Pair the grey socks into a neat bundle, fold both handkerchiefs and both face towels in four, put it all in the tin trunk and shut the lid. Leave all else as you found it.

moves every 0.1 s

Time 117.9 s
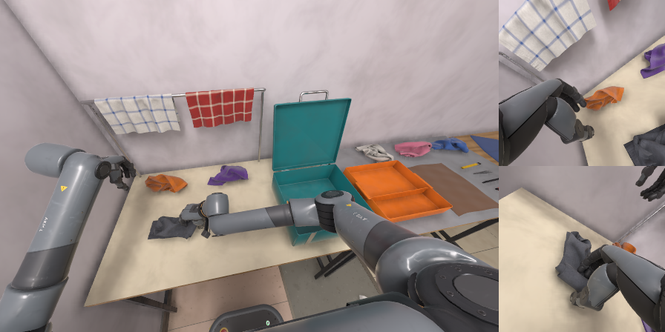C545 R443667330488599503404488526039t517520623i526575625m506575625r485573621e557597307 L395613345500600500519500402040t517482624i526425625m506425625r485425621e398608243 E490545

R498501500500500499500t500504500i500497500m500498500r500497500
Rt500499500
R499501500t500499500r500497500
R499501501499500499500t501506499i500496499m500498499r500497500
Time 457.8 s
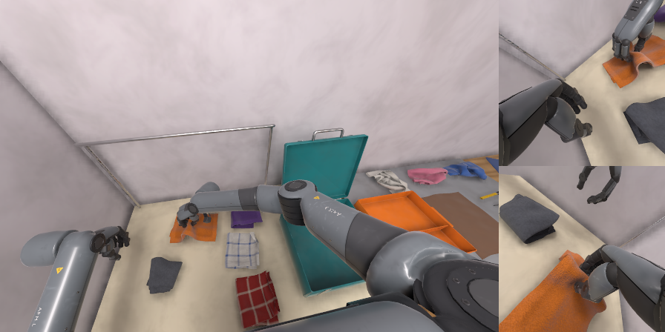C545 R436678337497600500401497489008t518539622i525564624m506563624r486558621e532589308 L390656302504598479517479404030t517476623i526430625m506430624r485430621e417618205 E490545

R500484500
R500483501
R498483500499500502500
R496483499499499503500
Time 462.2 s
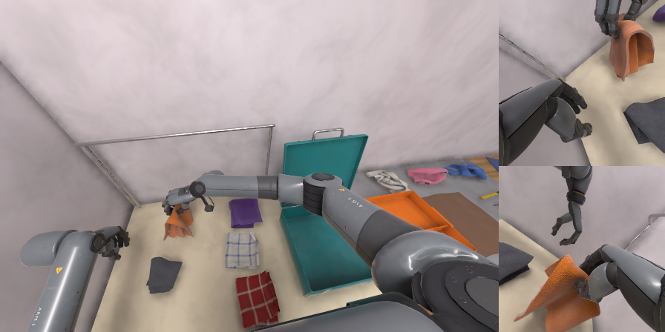C545 R429650336462592494409461487008t518540621i525564625m506563624r486558621e547587313 L390655302504598479517479404030t517476623i526430625m506430624r485430621e417618205 E490545

R500494500498500515500
R500494500498500514500m500494498r500499500
hold
R501499500499500503500
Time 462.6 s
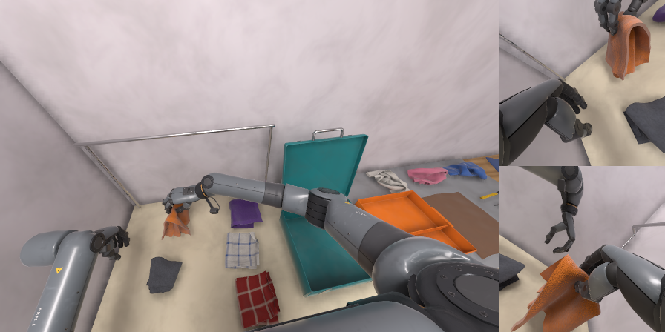C545 R428647336448585493416448488007t518540621i525564625m506563624r486558621e550596308 L390655302504598479517479404030t517476623i526430625m506430624r485430621e416618205 E490545

hold
hold
hold
hold
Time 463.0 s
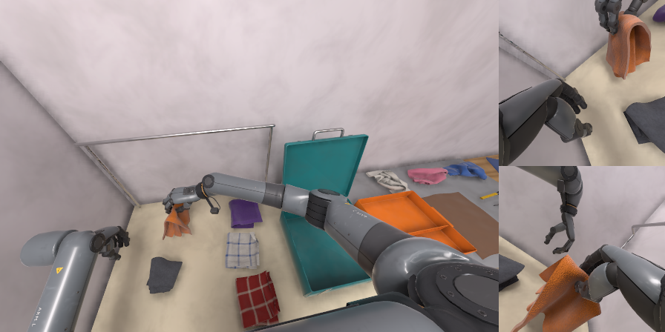C545 R428648336448585492416447488007t518540621i525564625m506563624r486558621e550596307 L390655302504598479517479404030t517476623i526430625m506430624r485430621e417618205 E490545

hold
hold
hold
hold
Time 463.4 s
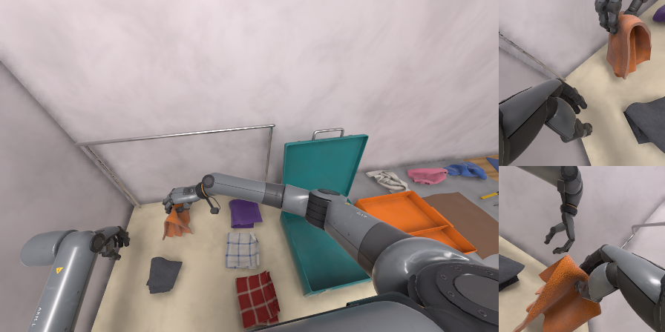C545 R428648336448585492416447488007t518540621i525564625m506563624r486558621e550596307 L390655302504598479517479404030t517476623i526430625m506430624r485430621e417618205 E490545

hold
hold
hold
hold
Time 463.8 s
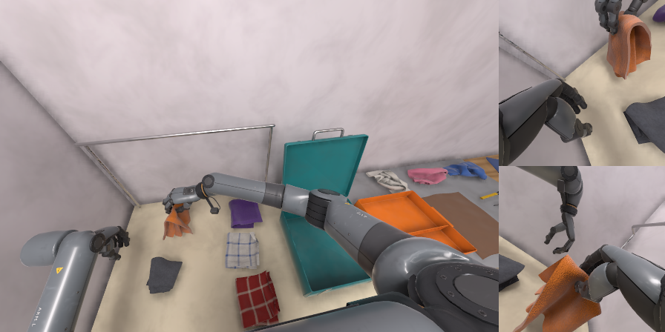C545 R428648336448585492416447488007t518540621i525564625m506563624r486558621e550596307 L390655302504598479517479404030t517476623i526430625m506430624r485430621e417618205 E490545

hold
hold
hold
hold
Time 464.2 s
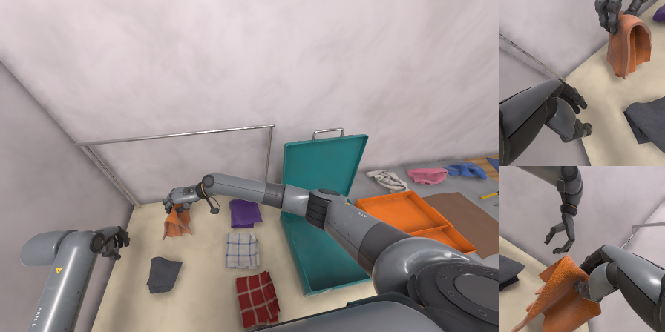C545 R428648336448585492416447488007t518540621i525564625m506563624r486558621e550596307 L390655302504598479517479404030t517476623i526430625m506430624r485430621e417618205 E490545

hold
hold
hold
hold
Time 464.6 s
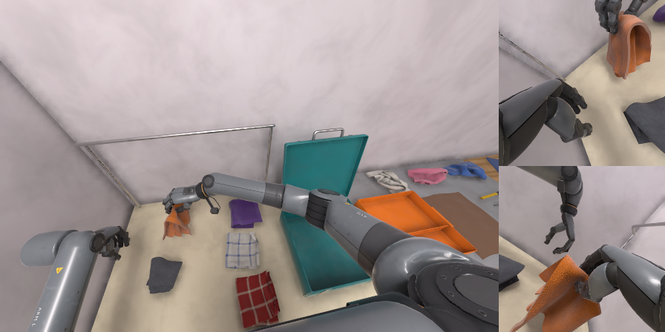C545 R428648336448585492416447488007t518540621i525564625m506563624r486558621e550596307 L390655302504598479517479404030t517476623i526430625m506430624r485430621e417618205 E490545

R496504498
R491508497
R489510497
R491510498
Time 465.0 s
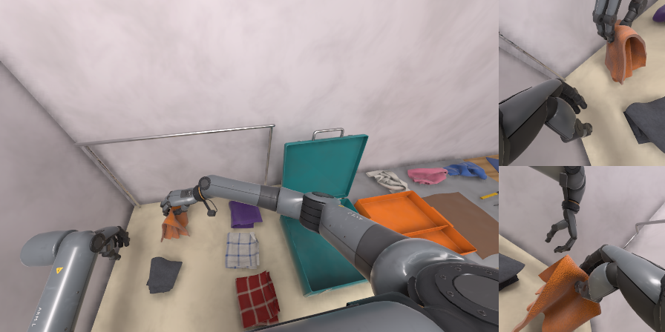C545 R425651335448585492416447488007t518540621i525564625m506563624r486558621e546598306 L390655302504598479517479404030t517476623i526430625m506430624r485430621e417618205 E490545

R499509500
R508507503
R513506504e508501500
R514506504
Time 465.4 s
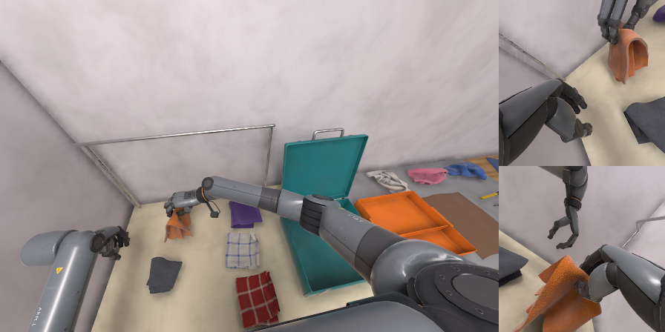C545 R428654336448585492416447488007t518540621i525564625m506563624r486558621e546599305 L390655302504598479517479404030t517476623i526430625m506430624r485430621e417618205 E490545

R513507504
R512508504
R512508504
R513509504
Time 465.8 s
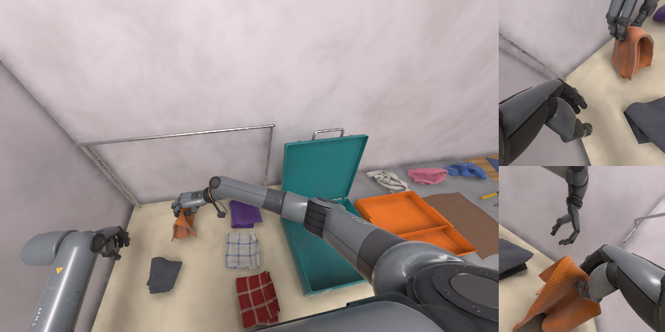C545 R434658338448585492416447488007t518540621i525564625m506563624r486558621e550601304 L390656302504598479517479404030t517476623i526430625m506430624r485430621e417618205 E490545

R513510505
R513510505
R513510505
R512510504
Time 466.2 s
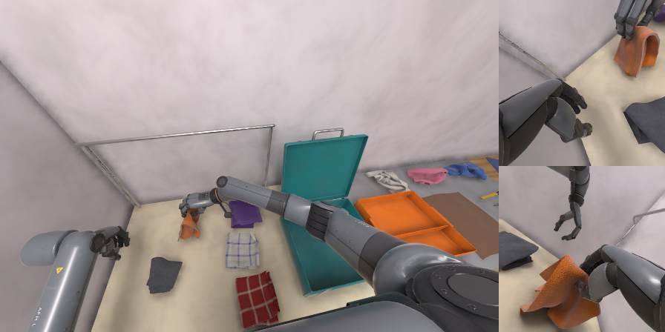C545 R439662340448585492416447488007t518540621i525564625m506563624r486558621e551603302 L390656302504598479517479404030t517476623i526430625m506430624r485430621e417618205 E490545

R508506503
hold
hold
hold
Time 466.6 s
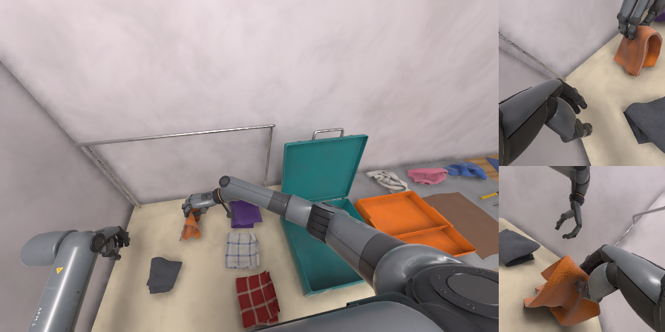C545 R440663340448585492416447488007t518540621i525564625m506563624r486558621e552603302 L390656302504598479517479404030t517476623i526430625m506430624r485430621e417618205 E490545

hold
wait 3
R507499502500500504500
R513498505499500508500
R516498507499500509500
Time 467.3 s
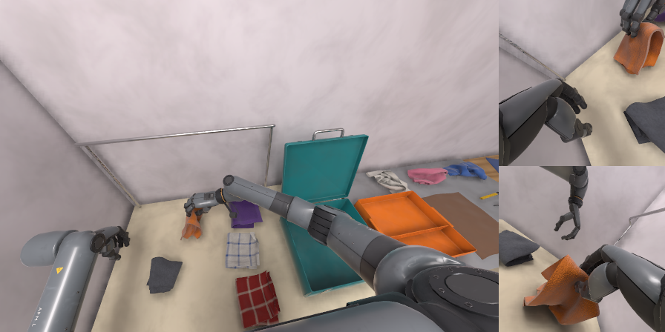C545 R443663341443582492419443489007t518540621i525564625m506563624r486558621e554605300 L390656302504598479517479404030t517476623i526430625m506430624r485430621e417618205 E490545

R515498506499500509500
R509499503499500506500
hold
hold
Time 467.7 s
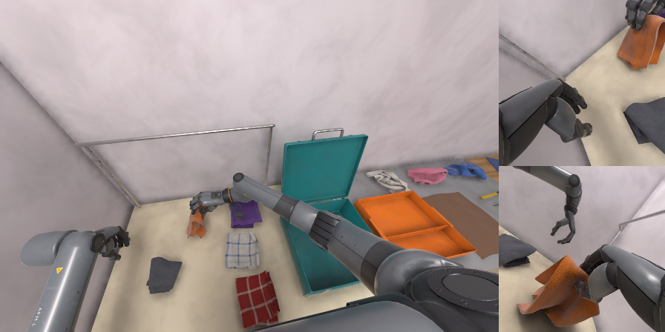C545 R446662343436577491424436489007t518540621i525564625m506563624r486558621e554607297 L390655302504598479517479404030t517476623i526430625m506430624r485430621e417618205 E490545

R500499500
hold
hold
hold
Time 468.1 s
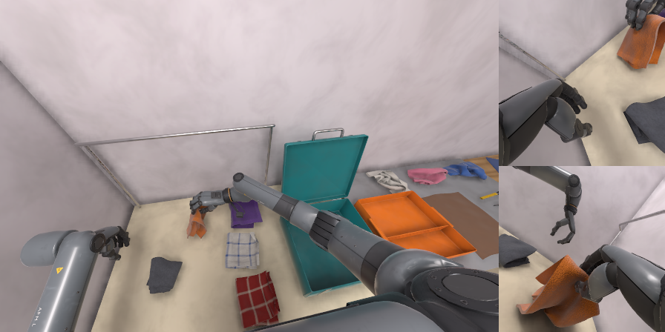C545 R447662343436577491424436489007t518540621i525564625m506563624r486558621e554607298 L390656302504598479517479404030t517476623i526430625m506430624r485430621e417618205 E490545

R500500500
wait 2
R503503501
R506507502
R507509503
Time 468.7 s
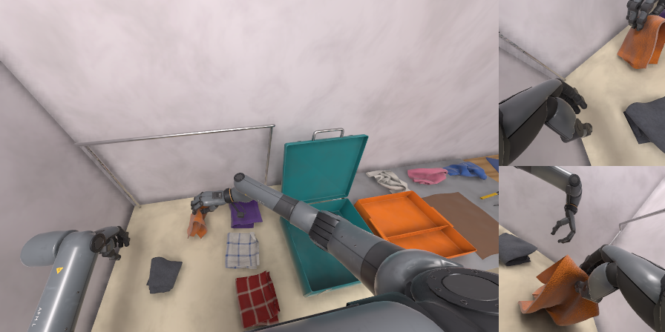C545 R448664343436577491424436489007t518540621i525564625m506563624r486558621e554608297 L390656302504598479517479404030t517476623i526430625m506430624r485430621e417618205 E490545

R506509503e497498502
R506508503
R507508503
R506509503
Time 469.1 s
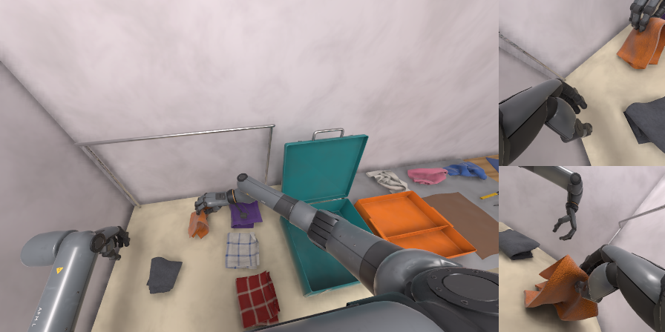C545 R451667345436577491424436489007t518540621i525564625m506563624r486558621e553607298 L390656302504598479517479404030t517476623i526430625m506430624r485430621e417618205 E490545

R506510503500500499500
R506510503500500498500
R506510503500500498500
R505509503500500498500
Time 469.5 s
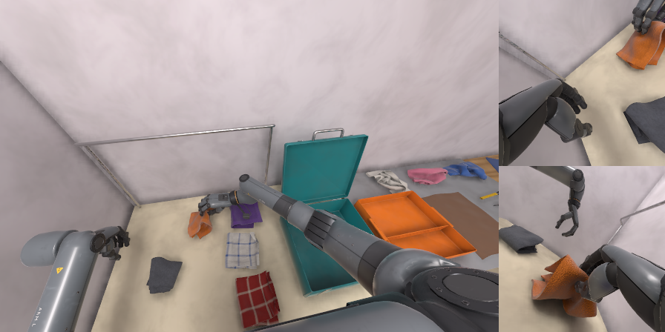C545 R453672346438578491423437489007t518540621i525564625m506563624r486558621e551607298 L390656302504598479517479404030t517476623i526430625m506430624r485430621e417618205 E490545

R505508502
R503505501
hold
hold
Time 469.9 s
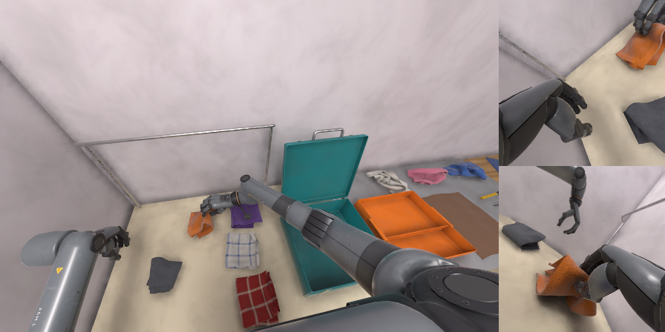C545 R454674347439579491422438489007t518540621i525564625m506563624r486558621e549607298 L390656302504598479517479404030t517476623i526430625m506430624r485430621e417618205 E490545

hold
Lt505499501i500496500m500499500
Lt529485498i502478500m500487503r500495501
Lt548466486i505452491m500459502r498483502
Lt545448469i506444480m500441493r496453495
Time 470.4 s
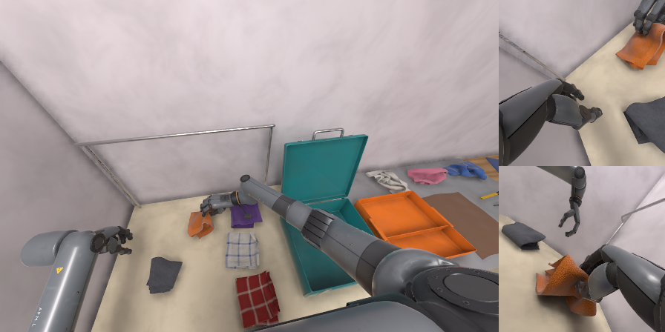C545 R454674347439579491422438489007t518540621i525564625m506563624r486558621e549607298 L390656302504598479517479404040t557455617i529394622m506402629r484417623e417618205 E490545

Lt519441458i505456477m500436475r494439481
Lt493452464i503476482
Li501489489r497474481
Lt491492495i500499499m500496496r499490491
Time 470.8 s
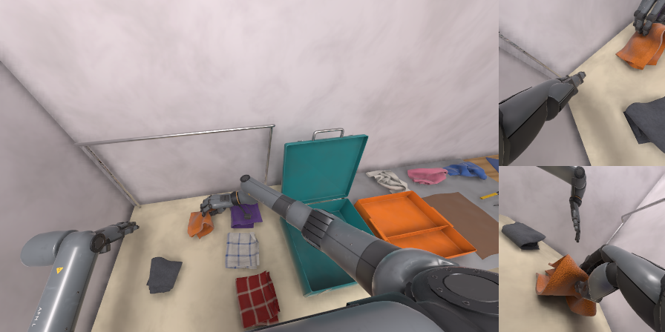C545 R454674347439579491422438489007t518540621i525564625m506563624r486558621e549607298 L390656302504598479517479404028t562399575i533360599m506349604r479360601e417618205 E490545

Lt497506505i497521518m500522515r500504503
Lt495520512i494555529m500568519r504544520
Lt485533511i492575522m500597487r508587503
R500500500 Lt472542503i493569506m500577458r507586465
